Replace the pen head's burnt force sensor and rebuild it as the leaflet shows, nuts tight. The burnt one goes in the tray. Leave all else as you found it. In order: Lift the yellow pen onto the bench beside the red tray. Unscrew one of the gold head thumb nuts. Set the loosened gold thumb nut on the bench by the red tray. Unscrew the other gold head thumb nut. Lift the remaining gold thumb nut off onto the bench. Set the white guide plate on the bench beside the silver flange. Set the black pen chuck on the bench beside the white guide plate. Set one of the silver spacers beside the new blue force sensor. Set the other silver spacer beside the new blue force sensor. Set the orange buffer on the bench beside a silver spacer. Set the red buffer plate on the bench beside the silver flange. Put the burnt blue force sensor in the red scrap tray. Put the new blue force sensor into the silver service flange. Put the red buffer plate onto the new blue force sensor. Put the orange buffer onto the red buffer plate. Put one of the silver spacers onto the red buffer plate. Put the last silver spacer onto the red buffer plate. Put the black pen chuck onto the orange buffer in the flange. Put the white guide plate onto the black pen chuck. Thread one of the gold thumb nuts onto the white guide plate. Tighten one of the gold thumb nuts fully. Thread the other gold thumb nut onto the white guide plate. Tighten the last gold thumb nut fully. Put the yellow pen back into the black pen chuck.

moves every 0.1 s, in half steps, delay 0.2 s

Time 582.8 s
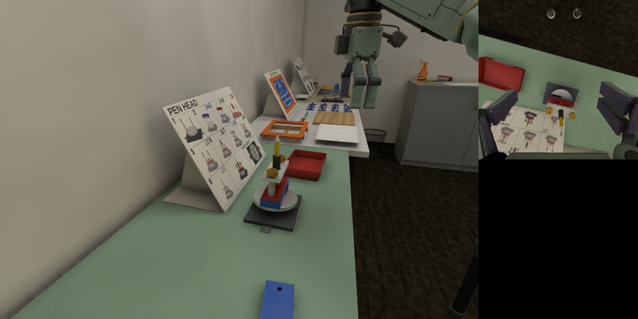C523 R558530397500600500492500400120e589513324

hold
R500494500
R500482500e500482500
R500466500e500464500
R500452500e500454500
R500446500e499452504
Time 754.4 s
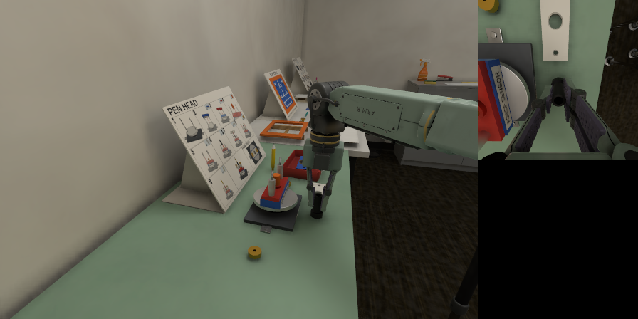C523 R544588391500600500594500467017e583528309

R494438501
R488416503
R478408506
R464410511
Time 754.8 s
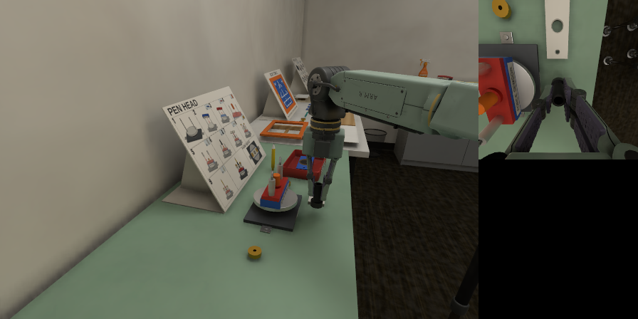C523 R542576391500600500594500467017e584523311

R442424517
R423444523
R417472525
R421492523
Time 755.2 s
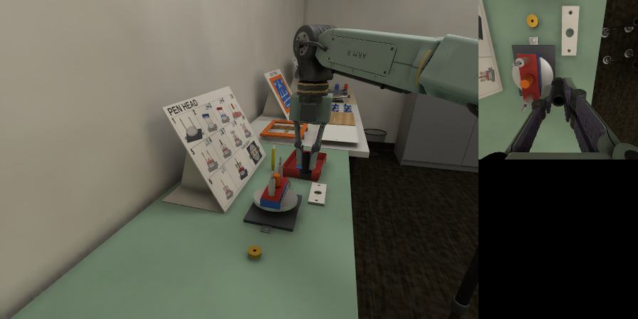C523 R531559394500600500594500467017e578516320

R444508515
R472520507
R489516502
hold
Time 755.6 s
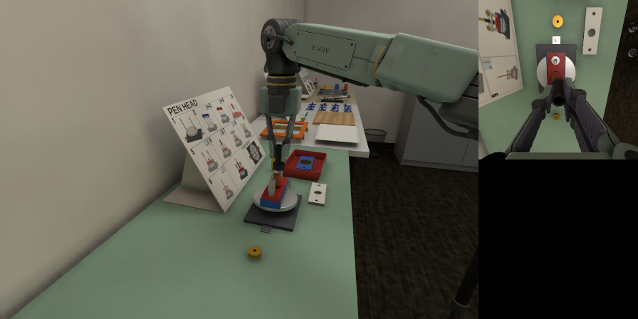C523 R519560398500600500594500467017e572516327

hold
hold
R500508500
R500514500
R500516500
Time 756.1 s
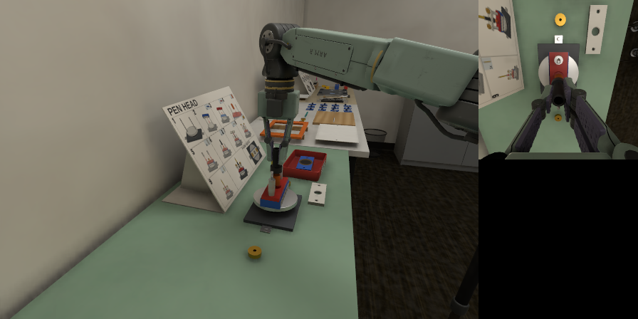C523 R518560398500600500594500467017e572517327

R500516500
R500514500
R500516500
hold
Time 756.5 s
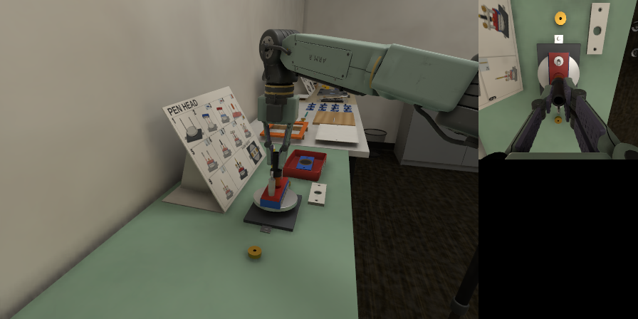C523 R518564398500600500594500467017e572519327

hold
hold
R500504500501500498518
hold
